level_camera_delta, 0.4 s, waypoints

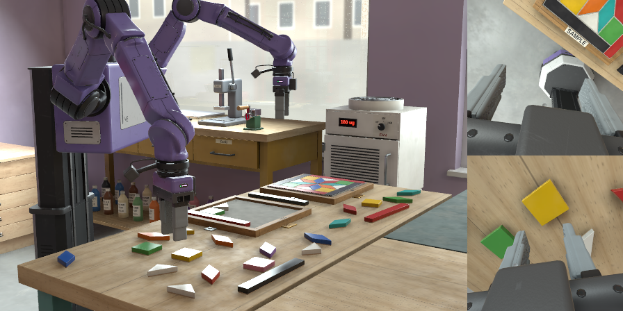R -129 383 1278, 0 100 1, 53 1 -85, 44. L 157 221 2058, 0 100 0, -22 0 -98, 94. Base. Camera 445, 0 17 99, 100 1 0

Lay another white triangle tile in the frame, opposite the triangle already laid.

R479522425499510499500 L500500500 B500500500
